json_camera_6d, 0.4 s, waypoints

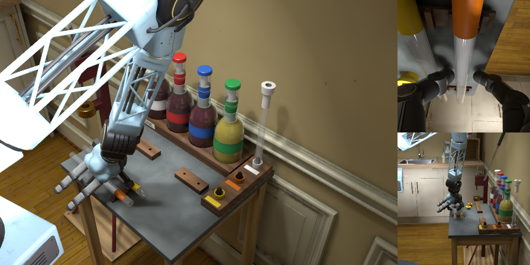R -302 135 1263, -37 44 81, -68 46 -57, 30, tips 0 -28 176, 30 124 157, 0 26 178, -30 124 157. Camera 935, 1 -77 -63
{"arm": {"position": [-0.302, 0.135, 1.263], "rotation": [0.628, 0.768, -0.130, -0.682, 0.462, -0.567], "gripper": 0.030, "thumb": [0.000, -0.028, 0.176], "index": [0.030, 0.124, 0.157], "middle": [0.000, 0.026, 0.178], "ring": [-0.030, 0.124, 0.157]}}

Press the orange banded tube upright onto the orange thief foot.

{"arm": {"position": [-0.301, 0.135, 1.264], "rotation": [0.627, 0.768, -0.131, -0.683, 0.461, -0.567], "gripper": 0.016, "thumb": [0.000, -0.023, 0.176], "index": [0.030, 0.124, 0.158], "middle": [0.000, 0.016, 0.178], "ring": [-0.030, 0.124, 0.158]}}
